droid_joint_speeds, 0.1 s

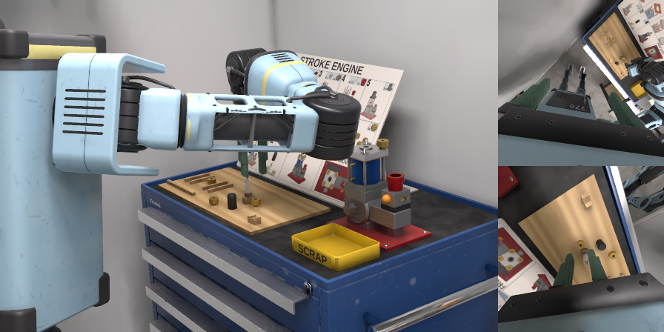R joints 82 60 -66 114 -95 101 12, 406 -302 88, -1 1 -100, -65 76 1, 27. L joints 163 -2 -117 58 -25 105 -126, 361 -10 478, 0 0 -100, 0 -100 0, 110. Torso joints 507. Base. Camera -996 -889 558, 88 37 -29, 37 -93 -6

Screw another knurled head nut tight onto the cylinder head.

[-0.02, 0.01, 0.00, 0.02, -0.01, -0.02, 0.00, 0.75, 0.00, 0.00, 0.00, 0.00, 0.00, 0.00, 0.01, 0.00, 0.000, 0.000, 0.000, 0.00]
